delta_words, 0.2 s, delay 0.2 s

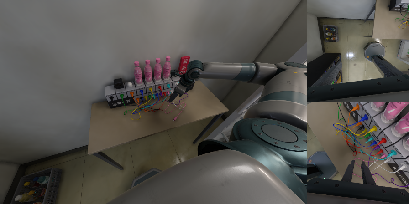R 124 519 470, -29 95 14, 42 -1 91, 27. L -583 179 24, 8 99 -9, 88 -3 47, 128. Base. Head -27 50. Camera 684, 0 76 65, 100 0 0

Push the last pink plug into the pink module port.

R right 33 down 26 near 50 ccw 47 L right 0 B500500500
